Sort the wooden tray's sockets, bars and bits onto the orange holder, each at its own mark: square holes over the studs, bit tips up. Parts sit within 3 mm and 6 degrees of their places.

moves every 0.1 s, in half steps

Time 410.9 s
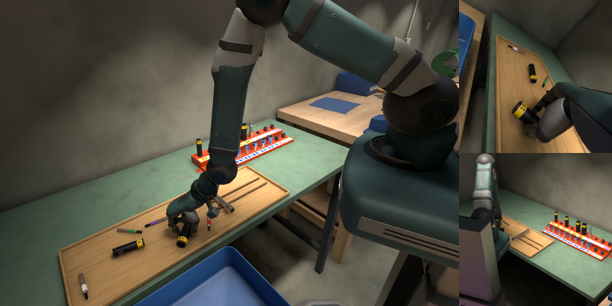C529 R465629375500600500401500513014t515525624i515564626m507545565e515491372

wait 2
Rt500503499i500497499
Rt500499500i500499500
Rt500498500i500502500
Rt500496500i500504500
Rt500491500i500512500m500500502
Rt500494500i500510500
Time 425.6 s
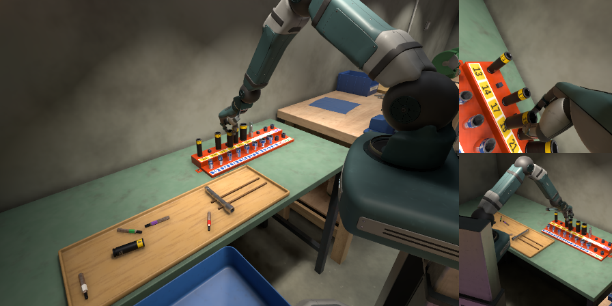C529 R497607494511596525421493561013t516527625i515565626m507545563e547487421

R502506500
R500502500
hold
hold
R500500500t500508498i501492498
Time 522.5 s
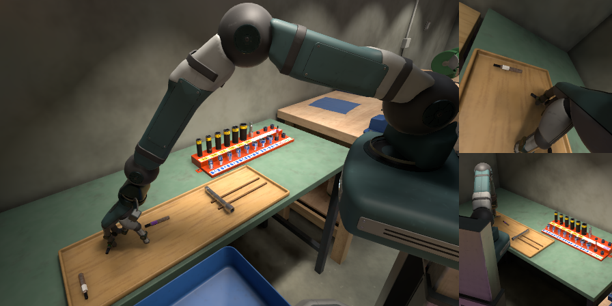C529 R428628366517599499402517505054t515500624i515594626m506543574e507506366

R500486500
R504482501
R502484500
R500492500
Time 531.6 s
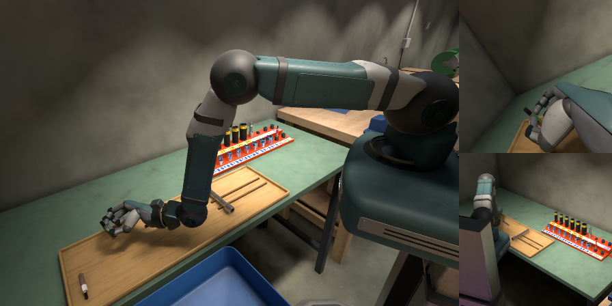C529 R415616366419524446444497583000t518535606i519556608m507544565e502524368

R500508500489502507500
R500512500489502507500
R502516500
R500514500
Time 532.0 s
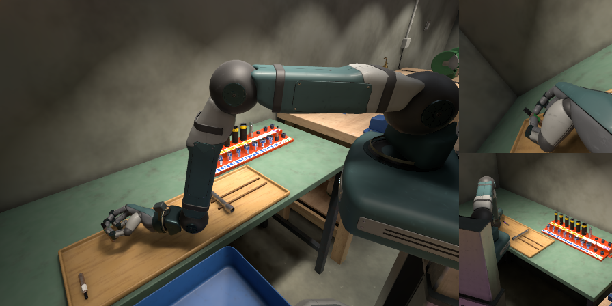C529 R415618365418518446445500583000t518535606i519556608m507544565e502528368

hold
hold
hold
hold
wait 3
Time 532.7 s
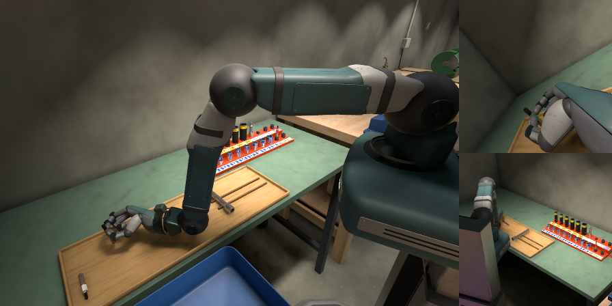C529 R415619365418518446445500583000t518535606i519556608m507544565e502529368

R500510502498500500500
R502520502498500498500
R505520503
R505512505
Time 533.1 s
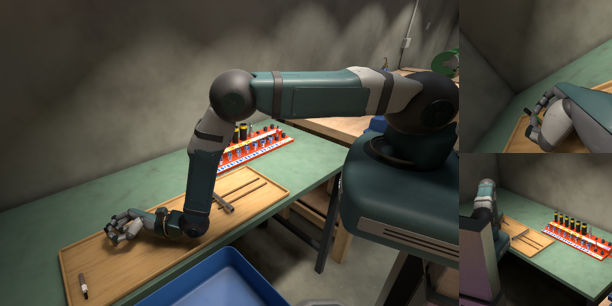C529 R416622366418518446445501584000t518535606i519556608m507544565e502531368

R510506506500502500500
R512504508
hold
hold
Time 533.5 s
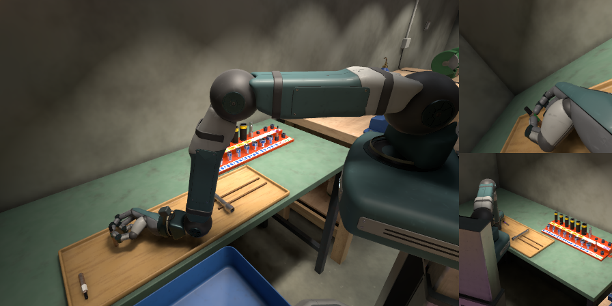C529 R417623367417518446446501584000t518535606i519556608m507544565e502532369

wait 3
Rt500502499i500498499
Rt499500500i500499500
Rt500498500i500502500
Rt500495502i500504500
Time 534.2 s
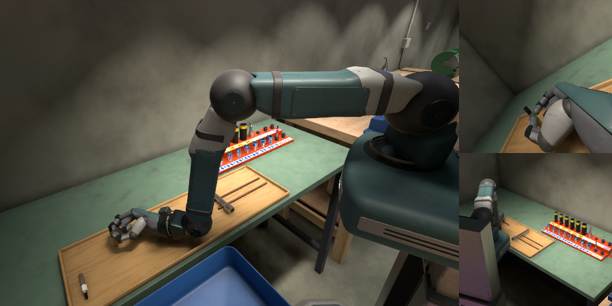C529 R417623367417518446446501584001t518534606i519556608m507544565e502532369

Rt500492500i499511499m500500502
Rt500495500i499509500m500499505
Ri499505500m500500506
Rm500500506
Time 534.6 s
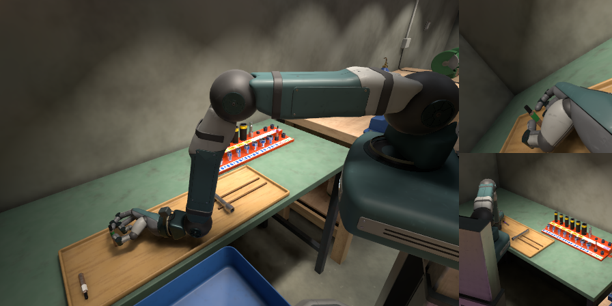C529 R417623367417518446446501584012t518528607i518566608m507544569e502532369

Rm500500504
Rm500500503
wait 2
Rt499499501i499501502
Rt500494509i498509511
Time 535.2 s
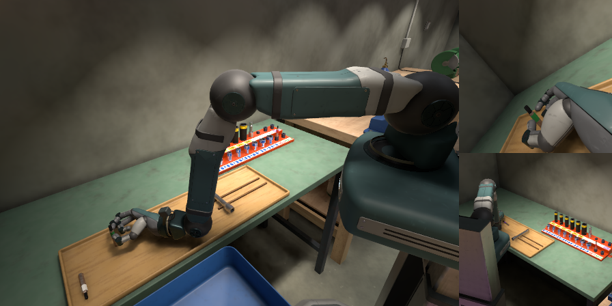C529 R417623367417518446446501584013t518528607i517566608m507544574e502532369

Rt500482516i497524517
Rt499469515i498531513
Rt500470508i500525505
Rt499479501
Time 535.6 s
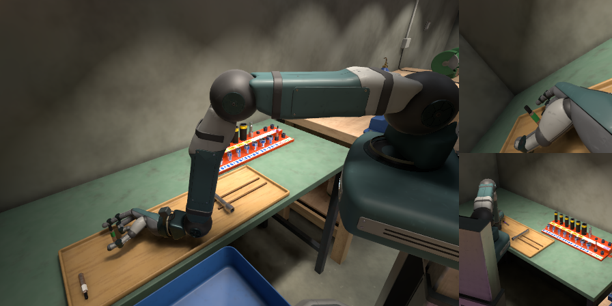C529 R417623367417518446446501584059t517498625i514599625m507544574e502532369

Rt498490498i501506498
hold
hold
hold
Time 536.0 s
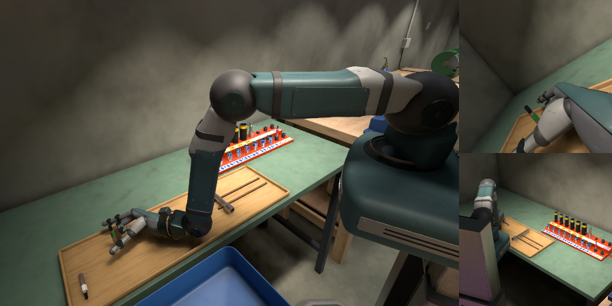C529 R417623367417518446446501584069t515488623i515601625m507544574e502532369

R502482500t500504501i500499500
R502460500t500516501i500489500
R500442500508500498500
R500438500517498494500t500512500i500493499
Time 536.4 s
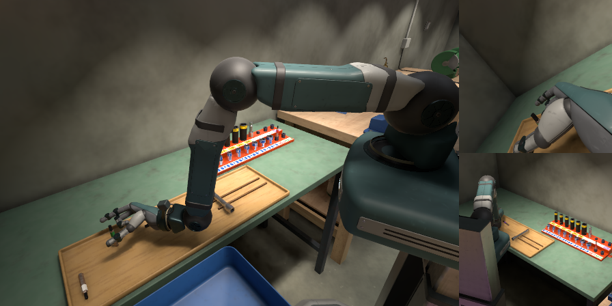C529 R417616367418519447446500584051t515501625i515591626m507544574e502524369

R500450500523496493500t500511500i500491499
R500468498526496490500t500513500i500488500
R500480498526494490500t500512500i500488500
R500486498526494490500t500510500i500488500
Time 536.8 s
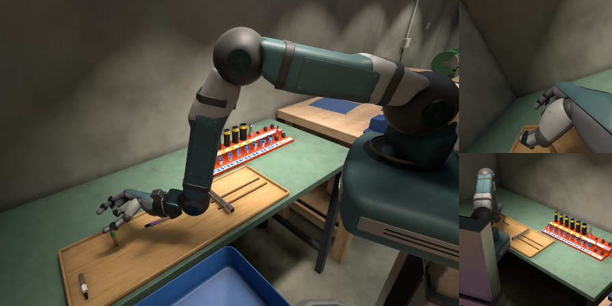C529 R417608367421534449443488581032t515515624i515579625m507544574e504513369

R500492498527494492500t500509500i500488500
R500494498529492492500t500508500i500495500
R500496498530492489500t500504500i500495500
R500494498532492489500t500503500
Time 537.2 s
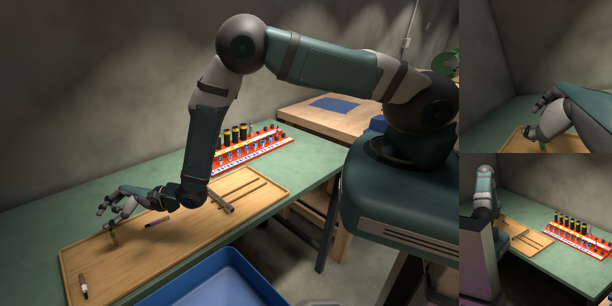C529 R418608367426550454437476574018t515524625i515569625m507544574e506509369

R500494498532490489500t500501500
R499494496532490489500t500506499i500494499m500500498
R499496496532488487500t500502499i500498499m500499500
R500496498532488487500t500506499i500495499m500500499
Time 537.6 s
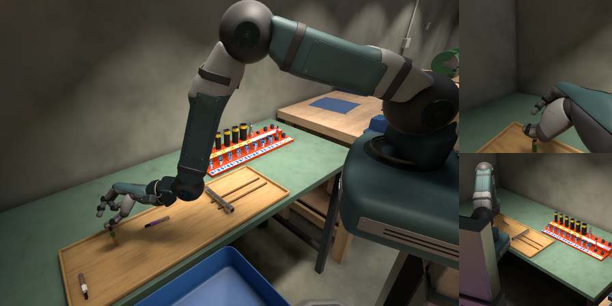C529 R418607367435566462430465562011t515528624i515564625m507544573e508504369

R500496498532488489500t500499501i500502501m500500501
R499496496532486489500t500499501
R499496496532486489500
R499496496532486489500
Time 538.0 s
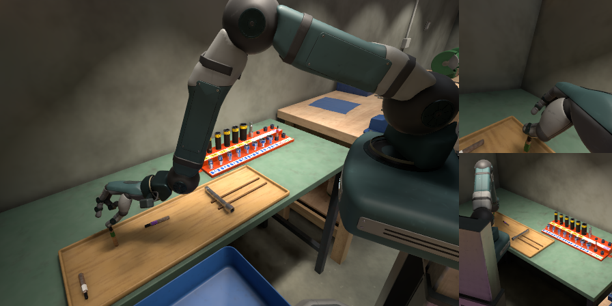C529 R418607367444579474421459546012t515528625i516566626m507544574e509500368

R499496496532484489500
R500498498530484489500
R500496498530484489500
R499496496530484489500
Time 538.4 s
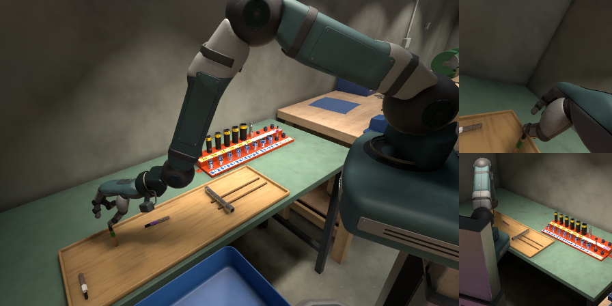C529 R418607367453587487414457526012t515528625i516566626m507544574e511497367

R499498496530482489500
R499498496530482489500
R500498498530482489500
R502498498528482490500
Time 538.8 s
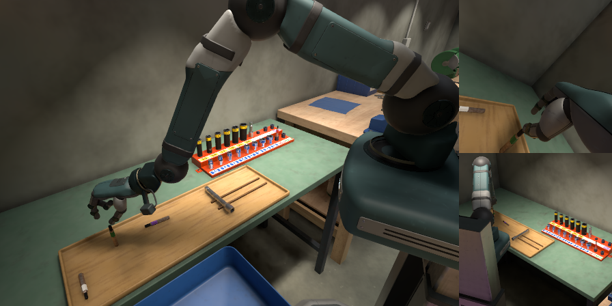C529 R418607367460592502408460505012t515528625i516566626m507544574e512495366

R501498496528480490500
R499498496528480490500
R499498496528480490500
R499498496526480490500
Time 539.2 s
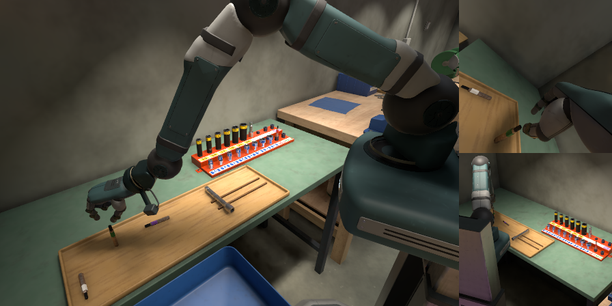C529 R418607367466593516406469484012t515528625i516566626m507544574e512493365

R502500498525482490500
R502500498521484493500
R500498498517486494500
R500498498513490495500
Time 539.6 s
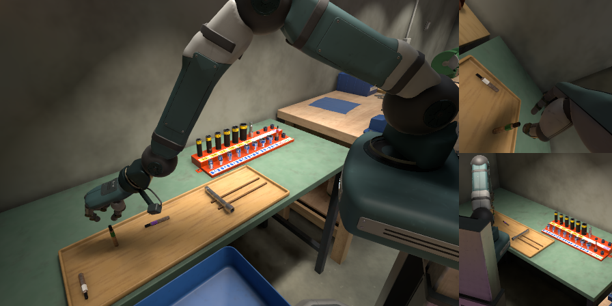C529 R419606367469591527408478468012t515528625i516566626m507544574e513492364

R502500500511492495500
R502502500510492498500
R500500498510492498500
R500500498511490495500
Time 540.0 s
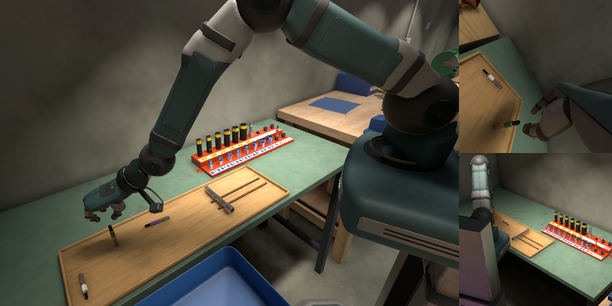C529 R419606367469590532410483460012t515528625i516566626m507544574e513492364

R500500500511490495500
R502502500509492496500
R502502500509492496500
R500500498510490498500
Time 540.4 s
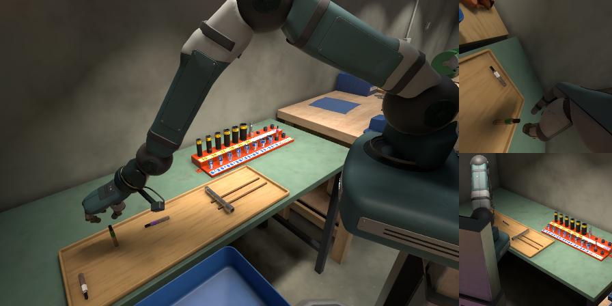C529 R419607367469588536412489453012t515528625i516566626m507544574e513492363

R500500498510490498500
R502502500509492496500
R502504500509492496500
R500504500509490496500
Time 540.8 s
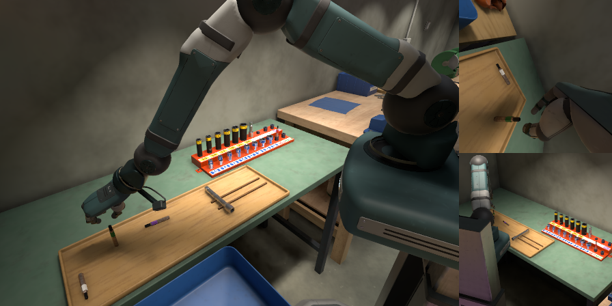C529 R419607367469586541415494447012t515528625i516566626m507544574e513492363

R500506498509490496500
R502510498510492498500
R502514500506494499500
R500516500
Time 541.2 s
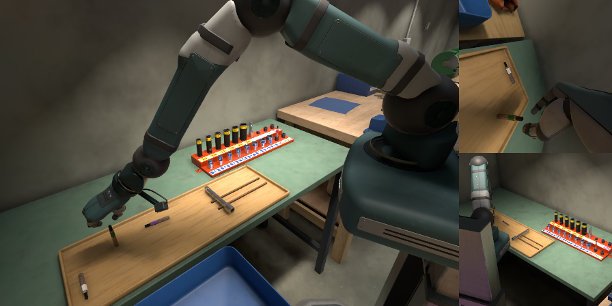C529 R419609366468584544419499442012t515528625i516566626m507544574e512494363

R500512500
hold
hold
hold
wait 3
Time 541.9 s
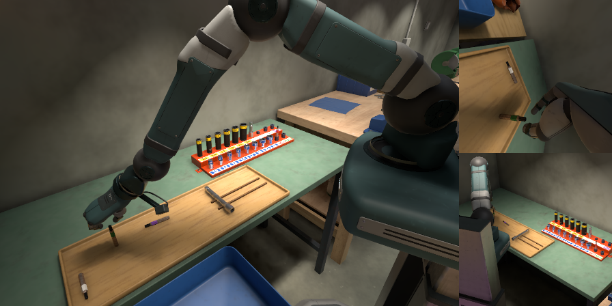C529 R419611366468584544419500442012t515528625i516566626m507544574e512495363

R500514502t500502500i500498500
R499528504
R498536502
R500538500
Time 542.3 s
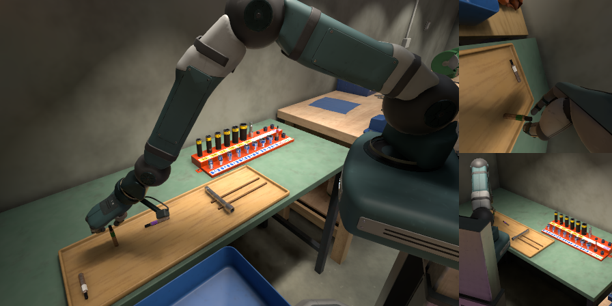C529 R419616367468584544419500442010t515529625i516564626m507544574e510498363

R502530500
R502520500
R500510500
hold
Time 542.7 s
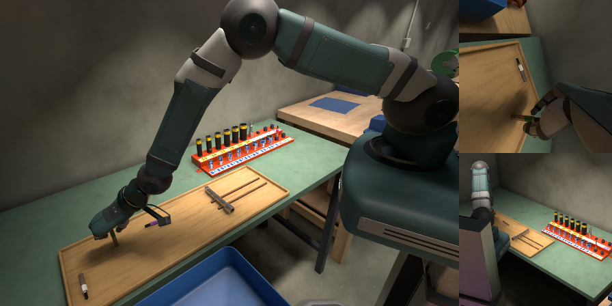C529 R419620367468584544419500442009t515529625i516564626m507544574e508502363

hold
hold
Rt500505500i500494500
hold
Rt500505500i501493500
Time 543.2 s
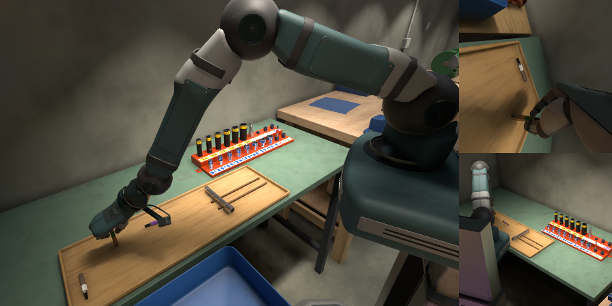C529 R419620367468584544419500442003t516533625i516559626m507544574e508502363

Rt500505500i501493500
Rt500505500i501493500
Rt500503499i501496498
Rt500507497i501493496m500500498
